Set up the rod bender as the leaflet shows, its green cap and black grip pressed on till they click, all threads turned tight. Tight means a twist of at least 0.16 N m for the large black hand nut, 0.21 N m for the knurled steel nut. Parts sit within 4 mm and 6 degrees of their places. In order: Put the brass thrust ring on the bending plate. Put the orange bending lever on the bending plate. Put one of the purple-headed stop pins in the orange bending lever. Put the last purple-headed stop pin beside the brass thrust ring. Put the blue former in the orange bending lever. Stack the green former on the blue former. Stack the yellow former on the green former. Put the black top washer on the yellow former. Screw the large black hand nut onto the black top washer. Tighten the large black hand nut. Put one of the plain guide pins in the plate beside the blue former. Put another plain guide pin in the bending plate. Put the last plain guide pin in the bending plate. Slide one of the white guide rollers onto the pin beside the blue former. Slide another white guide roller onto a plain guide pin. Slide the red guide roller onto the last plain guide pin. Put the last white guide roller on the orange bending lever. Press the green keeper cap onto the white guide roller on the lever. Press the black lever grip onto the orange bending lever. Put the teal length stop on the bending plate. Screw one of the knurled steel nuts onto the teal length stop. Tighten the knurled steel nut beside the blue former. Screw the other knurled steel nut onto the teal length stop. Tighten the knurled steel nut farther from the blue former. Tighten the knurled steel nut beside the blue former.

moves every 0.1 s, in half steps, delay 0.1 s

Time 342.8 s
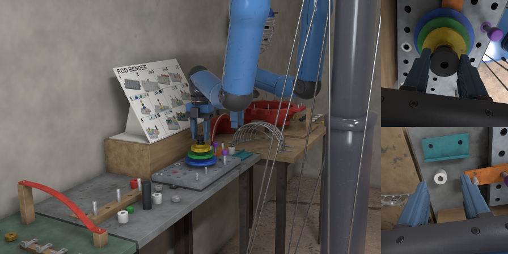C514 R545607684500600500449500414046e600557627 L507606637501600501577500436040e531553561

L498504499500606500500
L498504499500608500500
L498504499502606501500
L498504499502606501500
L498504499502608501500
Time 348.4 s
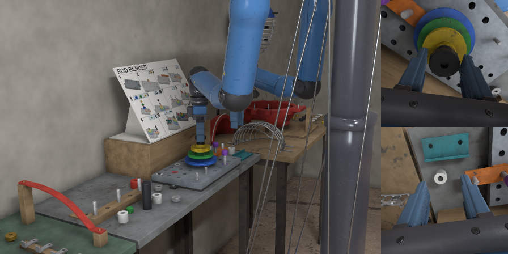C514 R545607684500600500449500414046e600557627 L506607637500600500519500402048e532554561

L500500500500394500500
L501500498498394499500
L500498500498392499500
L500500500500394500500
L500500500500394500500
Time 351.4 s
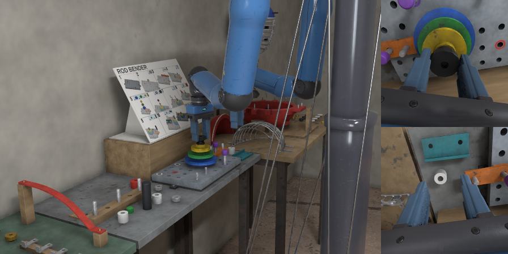C514 R545607684500600500449500414046e600557627 L506607637500600499410500456040e532553561

L500498500501608498500
L500498500501606498500
L500498500501606498500
L500498500501606498500
L500498500501606498500
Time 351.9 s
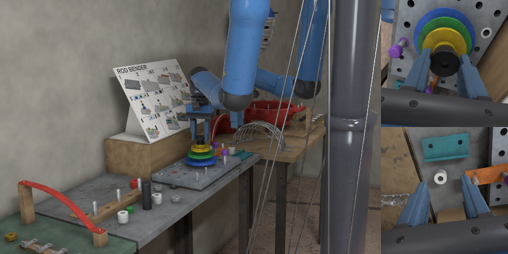C514 R545607684500600500449500414046e600557627 L506607637500600500416500554040e532554561

L500498500501606498500
L500498500501608498500
L500498500499608497500
L500498500499606497500
L500498500500606500500
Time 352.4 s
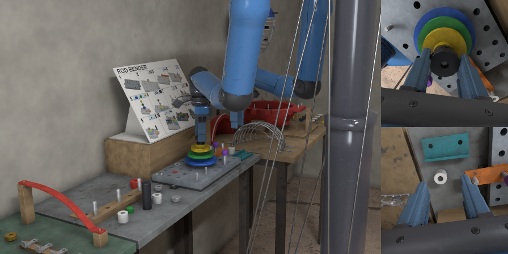C514 R545607684500600500449500414046e600557627 L506607637500600500503500600040e532554561

L500498500500606500500
L500498500500606500500
L500498500500608500500
L500498500500582500500
L500498500500538500500
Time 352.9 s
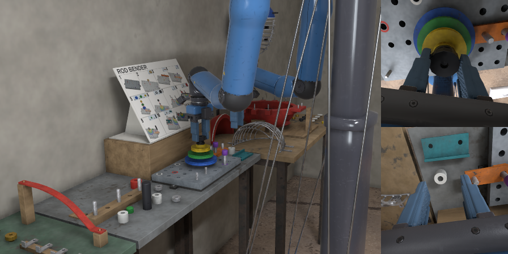C514 R545607684500600500449500414046e600557627 L506607637500600500583500555040e532554561

L500498500500510500500
hold
hold
L500498500500500500510
L500498500500500500508
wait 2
L501498498
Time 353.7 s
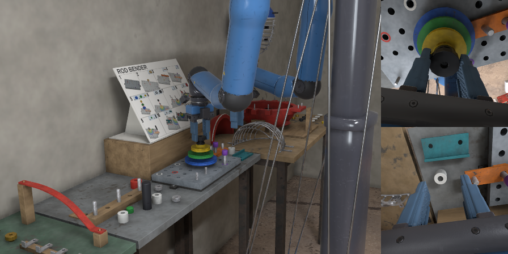C514 R545607684500600500449500414046e600557627 L506607637500600500586500552048e532553561

hold
L501500498500476500500
L500500500500432500500
L500500500500402500500
L500500500498394499500
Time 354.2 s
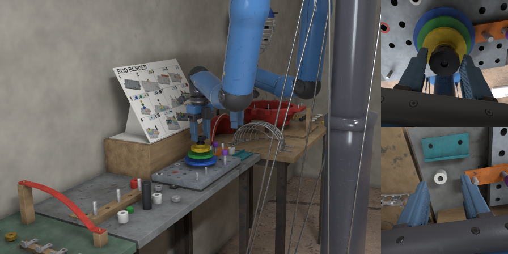C514 R545607684500600500449500414046e600557627 L506607637500600500563500578048e532554561

L500500500498394499500
L500498500500394500500
L500498500500394500500
L501500498500394500500
L500500500500392500500
